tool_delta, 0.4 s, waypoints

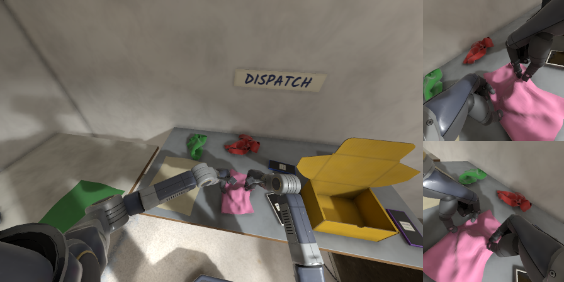R 164 633 380, -26 97 -2, -7 0 100, 0, tips 16 38 125, 16 53 126, 7 45 63, -10 43 56, -22 42 51. L 72 653 396, 23 97 -12, -39 -2 -92, 26, tips 15 -18 125, 15 -75 125, 7 -43 74, -10 -41 65, -22 -39 59. Base. Head 10 42. Camera 684, 0 67 74, 100 0 0

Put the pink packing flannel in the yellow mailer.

Rt500514495i502486495m500500501r500500500l500500500 L498497517500499500501t500499500i500500500m500499499r500500500l501500499
